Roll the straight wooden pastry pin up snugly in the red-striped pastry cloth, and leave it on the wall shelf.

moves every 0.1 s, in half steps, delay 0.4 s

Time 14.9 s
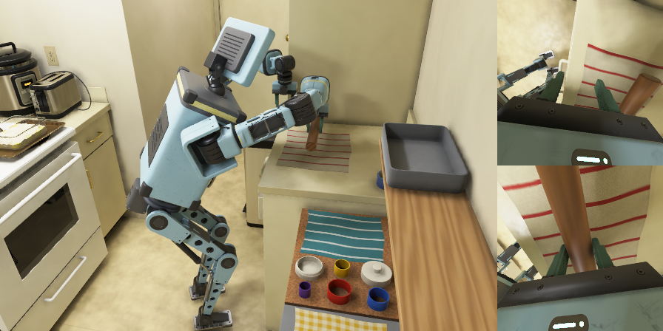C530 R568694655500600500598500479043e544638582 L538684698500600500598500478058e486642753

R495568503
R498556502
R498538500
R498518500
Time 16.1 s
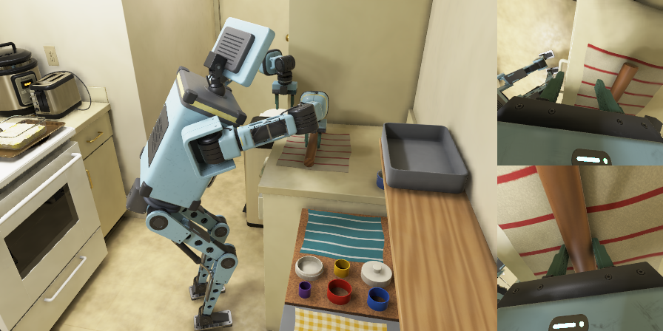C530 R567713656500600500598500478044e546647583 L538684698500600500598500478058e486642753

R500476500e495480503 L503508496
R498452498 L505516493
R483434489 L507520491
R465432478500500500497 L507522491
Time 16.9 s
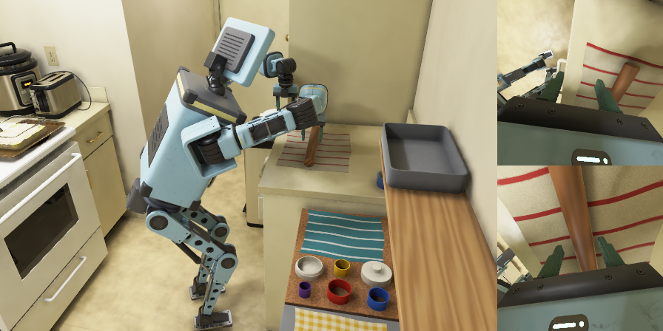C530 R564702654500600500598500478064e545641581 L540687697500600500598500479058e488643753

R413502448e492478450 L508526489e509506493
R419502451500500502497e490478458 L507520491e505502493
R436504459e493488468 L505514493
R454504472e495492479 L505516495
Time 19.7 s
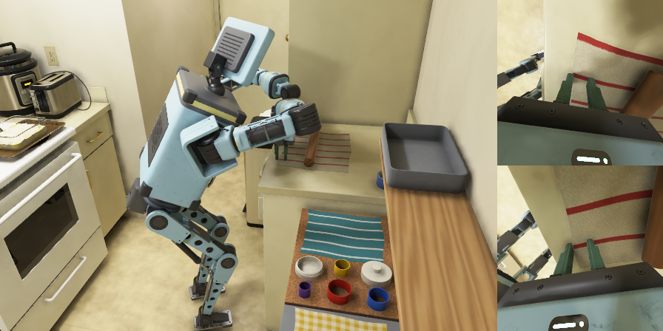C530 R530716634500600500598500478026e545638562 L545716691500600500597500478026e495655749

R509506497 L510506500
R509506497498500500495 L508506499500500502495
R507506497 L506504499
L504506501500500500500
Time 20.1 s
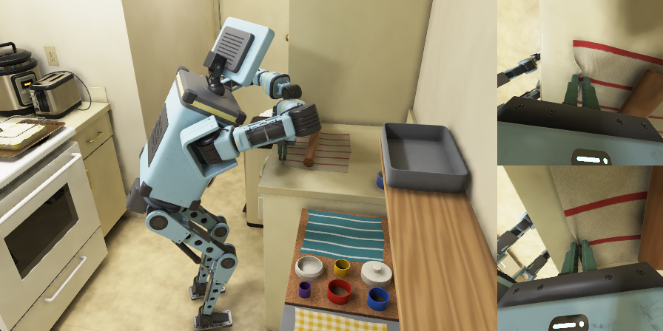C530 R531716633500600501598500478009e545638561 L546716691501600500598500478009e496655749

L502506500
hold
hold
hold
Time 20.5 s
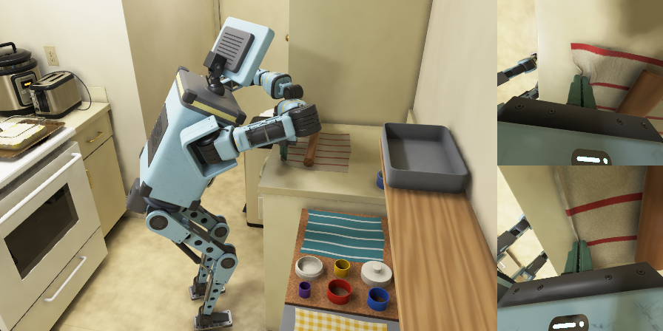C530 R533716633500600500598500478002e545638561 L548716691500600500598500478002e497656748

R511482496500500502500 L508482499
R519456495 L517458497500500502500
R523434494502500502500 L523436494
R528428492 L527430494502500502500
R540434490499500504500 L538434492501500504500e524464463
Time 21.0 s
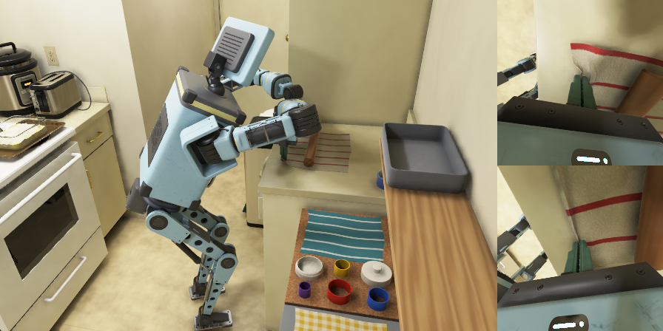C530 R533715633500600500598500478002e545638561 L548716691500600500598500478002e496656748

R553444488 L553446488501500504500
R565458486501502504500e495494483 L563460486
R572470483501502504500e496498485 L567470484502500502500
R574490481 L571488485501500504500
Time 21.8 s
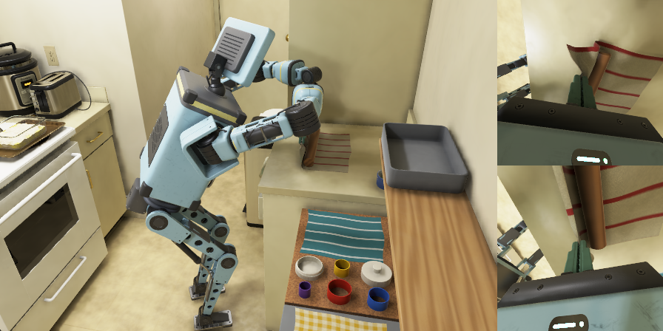C530 R553693628495600501597505477002e542633552 L567694686495600501597505478002e506646733

R525536494500500502512 L525536496502500502512
R512522498 L512520498
R502508500 L504506499
hold
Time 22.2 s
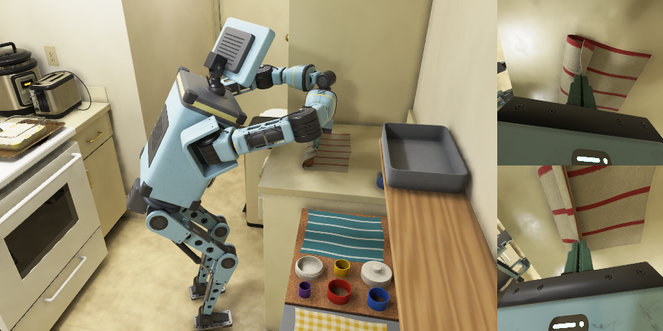C530 R566699625492600502597508477002e544638552 L580699683492600501597508478002e514650718

R500502500500500500508 L500502500500500500508
R506514499 L508514499
R511528498 L514528498
R511536498 L513536496
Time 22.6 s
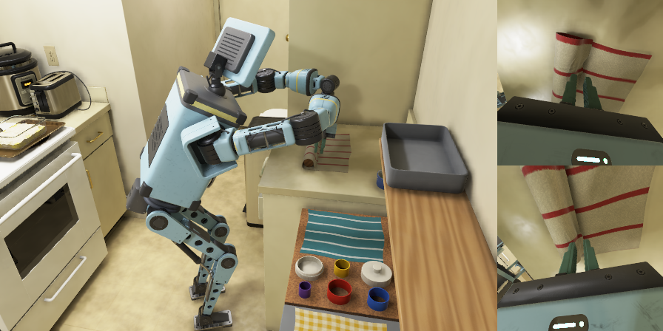C530 R569703625492600502597509477014e545642552 L582703683491600502597509478014e517653713

R508538499 L507536497e503514492
R502534500 L502534500e500512500
R500526500500500498500 L500528500498500498500e501510506
R509506497497498491500 L509508497497500491500
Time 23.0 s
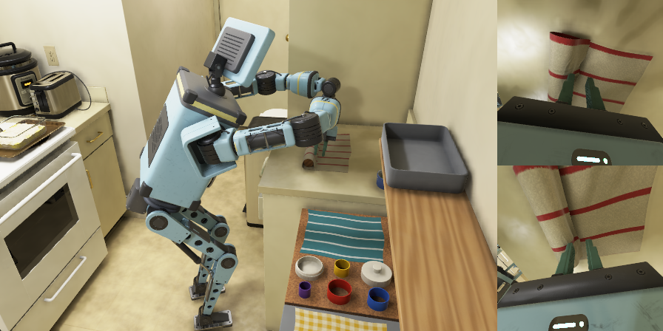C530 R570707624491600502597509477022e546643552 L584707683491600502597509478022e517655711

R517486497497500483496 L517486497497500483496
R512466498494500473500e490462498 L514466498494500473500
R500458500493500467493e486450500 L502456500493498467496
R494454501491500464500e484446501 L493452503491498464500
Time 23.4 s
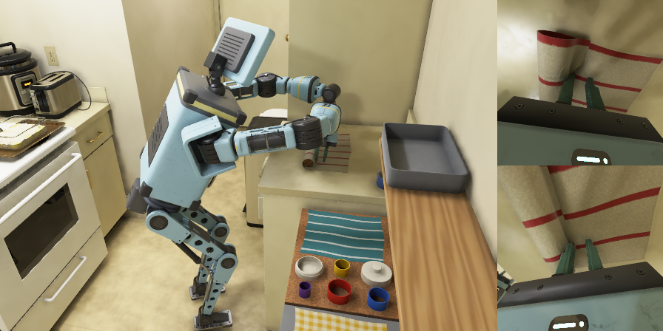C530 R571713624493600502597508478022e546647553 L585713682493600501597508478022e518658710

R494456501491500464497 L494456501491500464497
R493464503491500464500 L494464501491500464500
R491474503491500464500 L489476502491500466500
R487482504493500465500 L485484504491500466500
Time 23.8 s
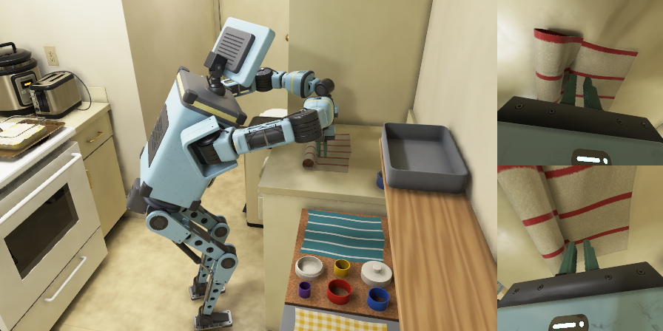C530 R573707624510599498597490478014e545640553 L587707682510599498597490478014e514654720

R483488503493500467497 L483490503491500464497
R483494503491500466500 L483494503491500464500e457506554
R483498503490500464500 L483498503491500464500
R481500505491500464500 L481498505491500466500
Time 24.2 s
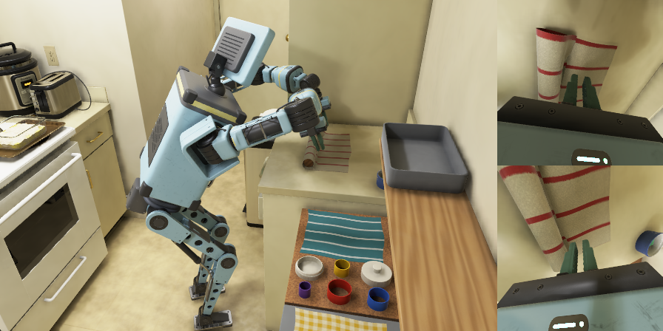C530 R571699624540591491589459479011e541630555 L585699683539592491589460480011e506651735

R481500505491500466494e505506543 L481498505491500466494
R481498505491500466500 L481500505493500467500
R481498505493500467500 L481500503493500467500
R483496503494500473500 L485498504494500473500
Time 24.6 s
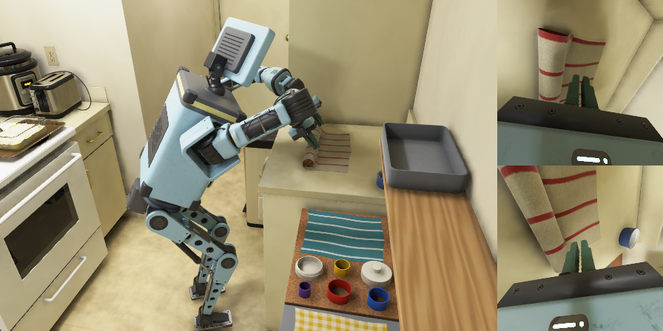C530 R567698625562577486575436483006e540625561 L581698683562577486575436483006e497653747

R488498502497500481500 L489496502495500481500
R496498501498500489500 L496498501498500489500
R500500500
hold
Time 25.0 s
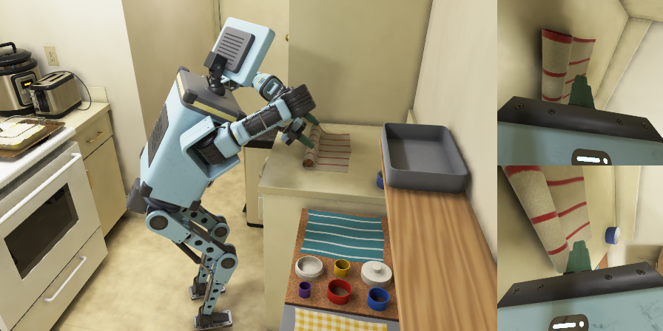C530 R563697626579558482557419487000e540626572 L577698684579559482557419487000e489659755

hold
R500516500 L500514500
R500530498 L500528500
R500534498 L500534500
R502528498 L504528499
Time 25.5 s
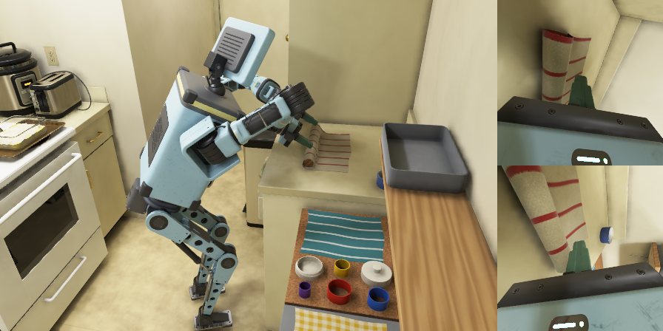C530 R562697626583553481551415488000e539626577 L576697684583553481552415489000e486663757

R521520495 L521520495
R540516490500500502500 L538516492e528500478
R551522488 L551520488
R553524488 L551522488
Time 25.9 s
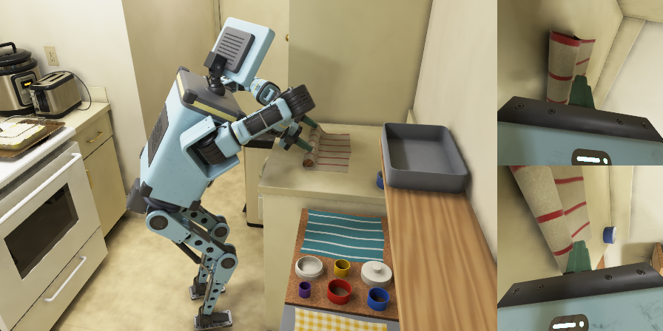C530 R562702626583553481551415488000e541629579 L576702684583553481552415489000e486666757

R551520488 L551520488501500504500
R551520488501498506500 L550518490
R553524488e505510479 L553520488
R551526488 L550526490499500504500
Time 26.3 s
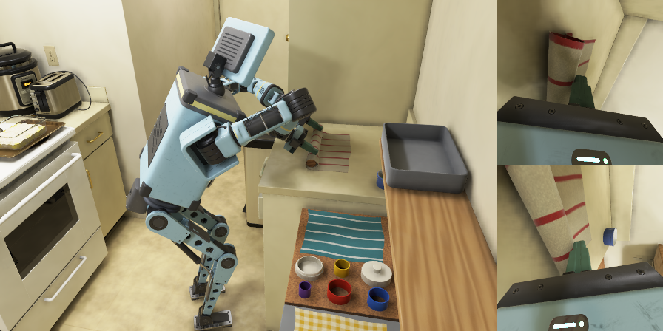C530 R569704624583552481550414488000e542631576 L583704683583552481551415489000e491667753

R548526489e511528480 L548526489
R542520488500500502500e515538472 L542520490
R523498494 L525496494
R498472500 L500472500
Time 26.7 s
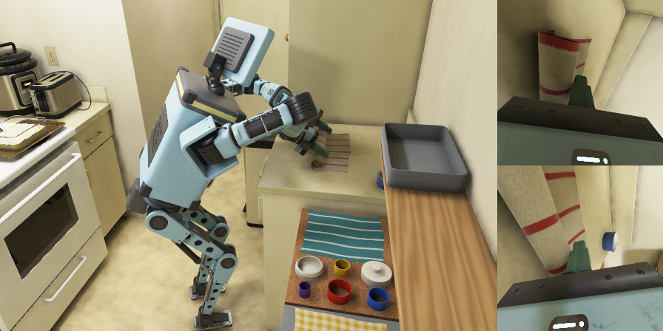C530 R580706622583553481552415488000e543632571 L594706680583553482552415488000e498667747

R464452509 L464452510500500498500
R439448515500500498500 L437448516500500498500
R441458515 L441456515498500498500
R458470510498500498500 L458470510498500498500e474480526
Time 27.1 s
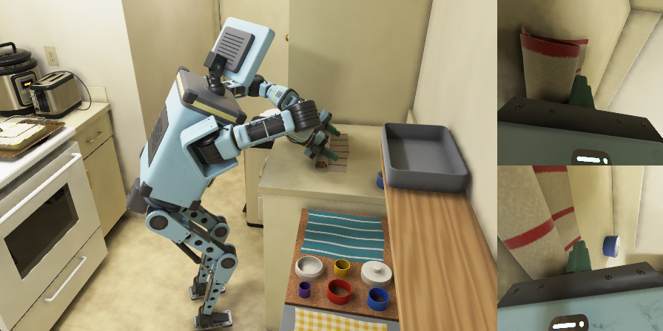C530 R588709620582555481553416488000e545637566 L602709678582555481553416488000e503668741

R479486505 L479486503
hold
hold
hold
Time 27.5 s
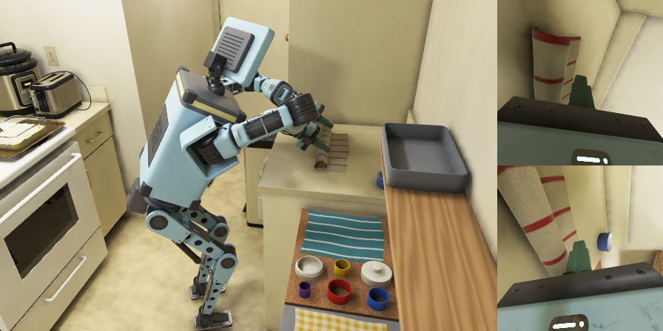C530 R578699622582554482552416488000e543631567 L592699681583553481552415489000e496663748

R498514500 L496514501
R494528501 L493528503
R493532503 L493534503
R498526502 L498528502
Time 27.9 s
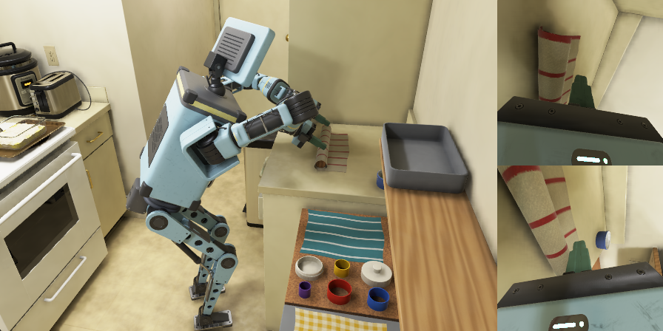C530 R575697623583553481552415488000e542630568 L589697681583553481552415489000e495661750

R519520495e504510499 L517520495
R540518490e504508488 L540518490
R553522486e505512483 L553524488
R555522486501500504500e505514481 L555524486501500504500
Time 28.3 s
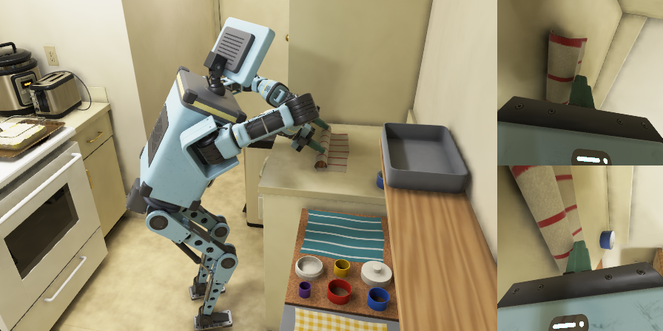C530 R574702623583553481552415489000e543633570 L588702682583553481552415489000e494664751

R553520486e505514481 L553522488
R553518486e504514485 L553520488
R553522486499500504500e504512488 L553522488
R553524488e506518489 L551526488
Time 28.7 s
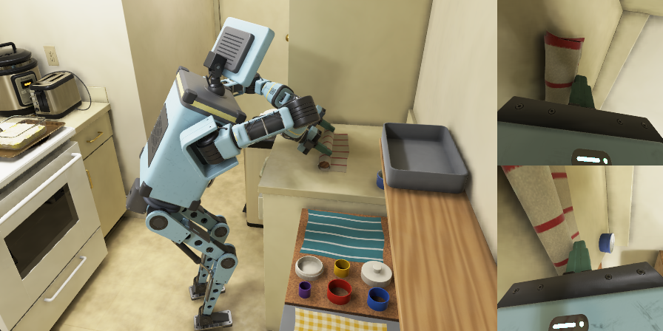C530 R583704621583552481550415488000e544634568 L597704680583552481551415489000e498666747

R551524488e506518489 L551526488
R546522489 L546522489499500504500
R525502494 L525502494
R496478499 L498478502500500500500
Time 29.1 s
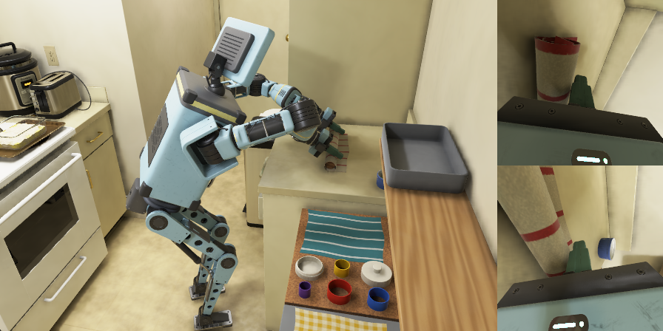C530 R594707619582553481552415488000e545636565 L608707677583553481552415488000e505666738

R460454510 L460454510
R433446516 L433444516501500496500
R435454516500500498500 L435456514
R456470511498500498500 L454470511
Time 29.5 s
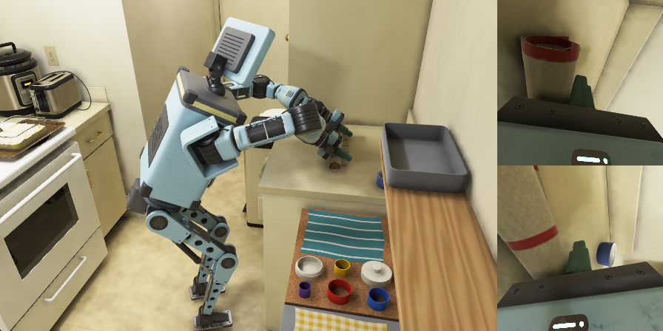C530 R601708617582554481553416488000e545639563 L615708676582555481554416488000e510667731

R479486505 L479486505
hold
hold
L500500500
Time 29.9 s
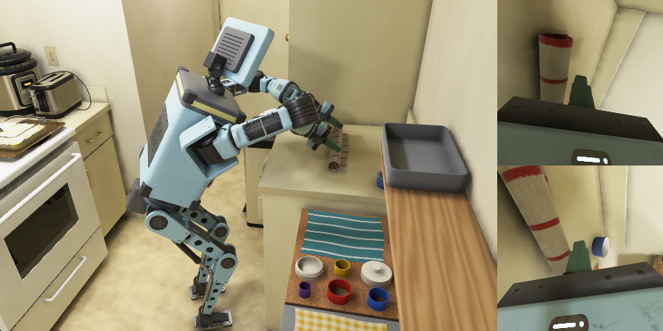C530 R589698620583553481552415488000e543632563 L603698678583553481552415488000e503662741

R500504500 L500502500
R500516500e501502506 L502514498
R502528500 L504528499e505510495
R502530500 L504532499
R504528499 L507526497
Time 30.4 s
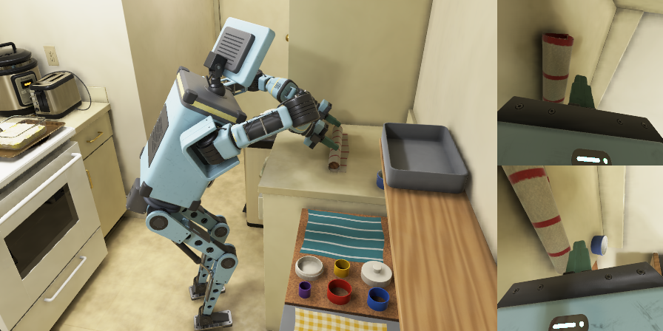C530 R587697620583553481552415488000e542631563 L601697679583553481552415488000e502661743

R523520494 L526522492
R544520489 L546520489
R557522487 L557524487
R559522485501500504500 L559522487
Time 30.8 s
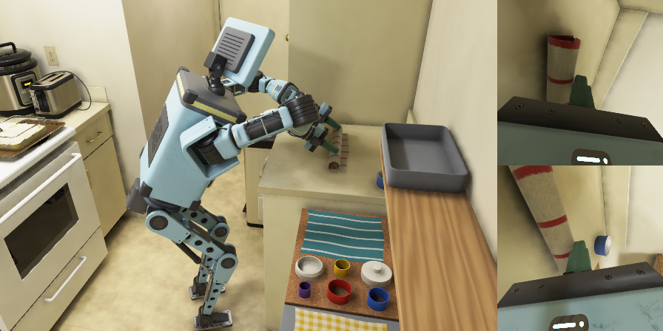C530 R588702620583553481552415488000e543633565 L602702679583553481552415488000e502663742

R557520487 L557520487499500504500
R557520487 L557520487
R557522487499498504500e505516495 L557522487
R551520488 L551520488
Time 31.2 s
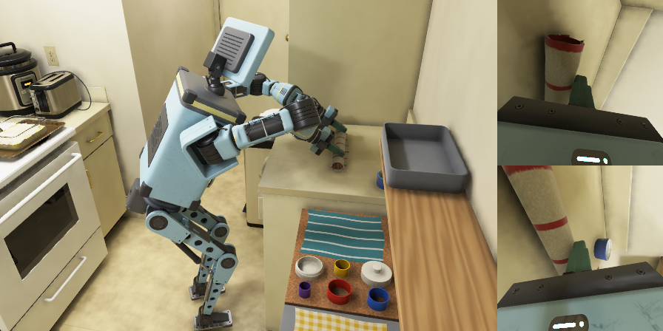C530 R596704618583552481551415488000e544636564 L610704676583552481551415488000e507665736

R528496492e502510486 L525498494
R498466500500500502510e499500482 L494470501
R464438512501500504507 L456446511500500500500e481456546
R441430527503500509516 L426438519502500502510e465452569
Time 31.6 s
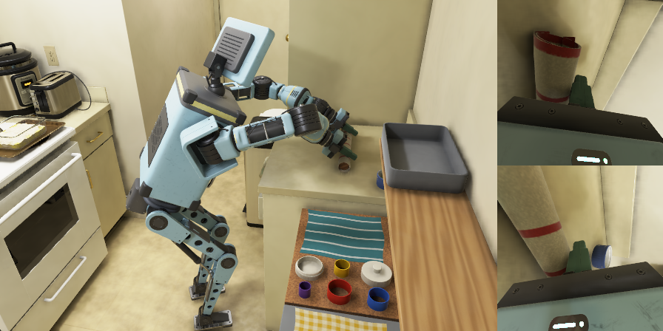C530 R608707616582554481552416488000e546639562 L623707674582554481552416488000e513667724

R451444541505500519500 L409444524503500509508e458452570
R472468550507500532522 L405452523504500515517
R490484553508500538500 L403456521504500523500
R496494550508500538514 L399466522507500532521
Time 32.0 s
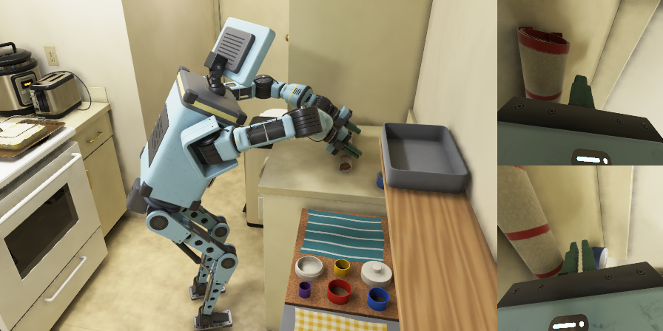C530 R608701616581556482555417488008e545638559 L622702674582554481553416488000e513662725

R500494549508500538500 L395464524509502536500
R500496549508500538515 L395464524509502536511e459446528
R500496549509500536500 L395464524509500536500
R502494549509500536514 L395464524509500536512
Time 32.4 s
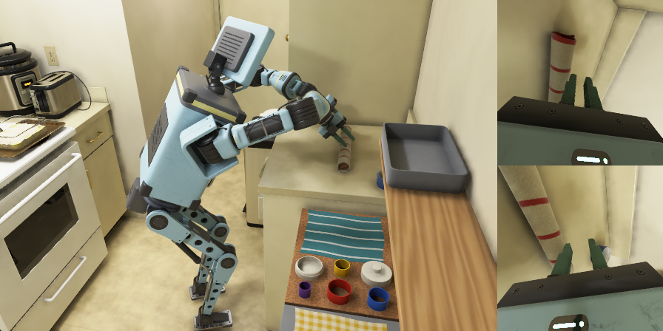C530 R601693626568572485570430484031e544633563 L602691679576562483561422487017e503652739

R502492549509502536500 L395462522507502535500
R501494547509502534507 L399464522507502535505e465468517
R500496538508500528500 L418472519507500530500e472470510
R500496526505500521500 L439478513505500521500e481478505
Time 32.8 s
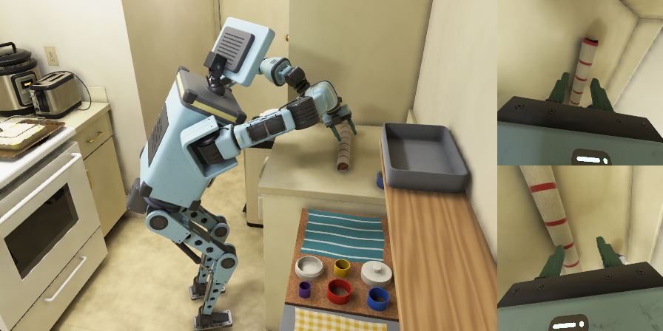C530 R601692635548587489585451481060e545637572 L582685683561578486576437483040e494641746

R502498512502500511500 L467488505502500512500
R501500504
hold
hold
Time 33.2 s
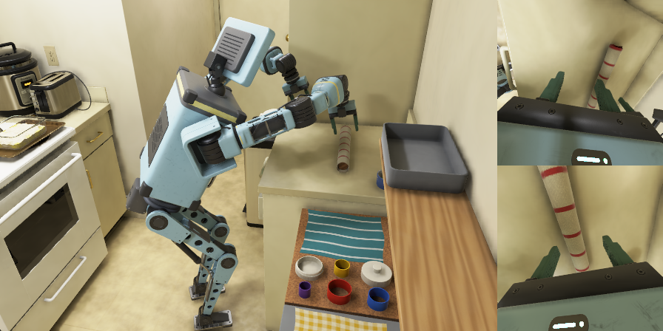C530 R601690646522598495595478478080e544642587 L559676689538592491590461480058e487635750

hold
hold
R498520502
R494542501
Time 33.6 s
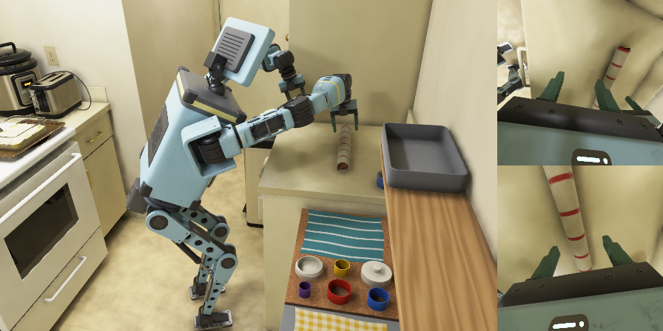C530 R601690648517599496596483478080e543643591 L555675689534594492592466479058e486633750

R494560501
R496566501
R500562500
R504554499
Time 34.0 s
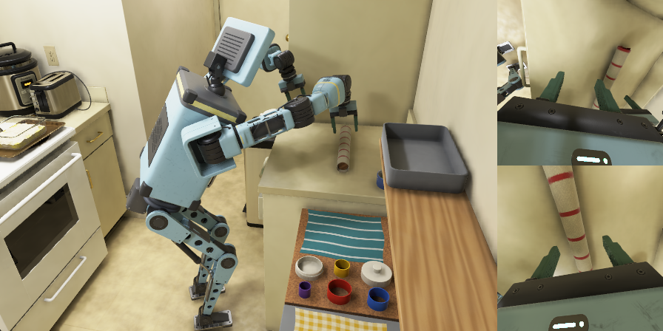C530 R601692648517598496596482478080e544644590 L555675689533594492592466479058e486633750

R506544499
R506534499
R504520499
hold
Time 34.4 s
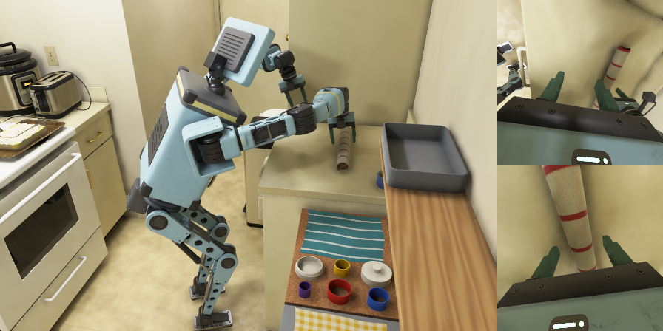C530 R600706648517598496596483478080e546649588 L555675689533594492592466479058e486633750

hold
R500498500500500500460
R500498500500500500460
R500500500500500500460
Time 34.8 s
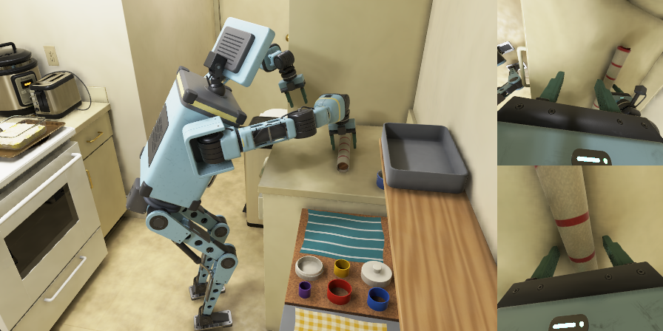C530 R601712648517598496596483478080e546654588 L555675689533594492592466479058e486633750

R500500500500500500460
R500500500500500500490
R500500500500500500490
R500500500500500500490
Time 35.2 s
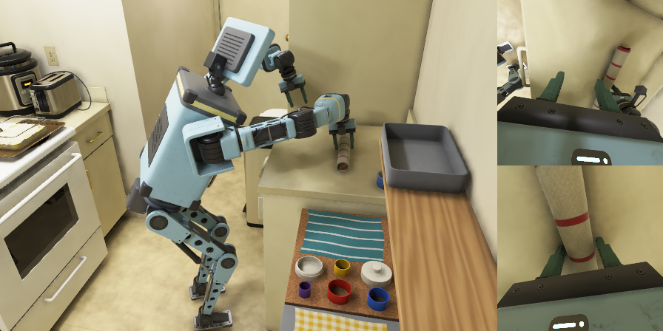C530 R601712648517598496596483478058e546654588 L555675689533594492592466479058e486633750

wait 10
R494474501
R488444502
R482412499
R477396492
R476394474500498498500
